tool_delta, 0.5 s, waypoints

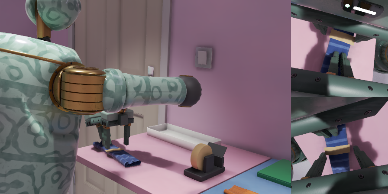R -90 373 1127, 0 100 0, 78 0 62, 70. L -131 383 1166, 29 89 -35, -77 1 -63, 7. Base. Camera 414, 1 18 98, 100 -3 0

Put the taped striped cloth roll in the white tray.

R500495510500500511491 L502500497500500500501 B500500500
